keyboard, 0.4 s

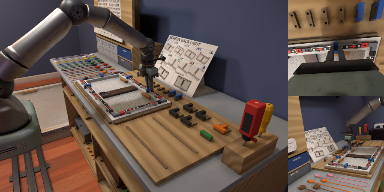R 30 438 1005, 7 100 4, 52 0 -85, 13. Camera 502, 0 44 90, 100 0 0

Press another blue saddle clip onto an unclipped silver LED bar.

> z16
